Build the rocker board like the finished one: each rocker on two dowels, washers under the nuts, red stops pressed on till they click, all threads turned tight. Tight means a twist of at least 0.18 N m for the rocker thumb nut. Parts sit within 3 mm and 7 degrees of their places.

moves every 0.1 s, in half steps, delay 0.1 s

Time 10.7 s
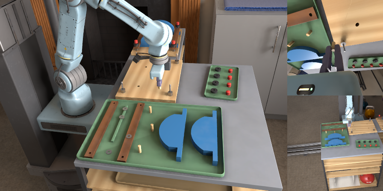C535 R508643470501600499519500598009e438555491

B499519500
B500509500
hold
hold
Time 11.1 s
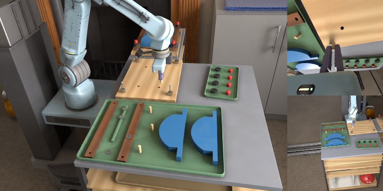C535 R510643479501600499519500598009e440555500

hold
hold
R500486502
R501476508
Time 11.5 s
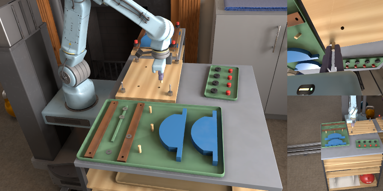C535 R510643479501600500519500598009e440555500

R502484527
R508500546
R510512570
R511518591
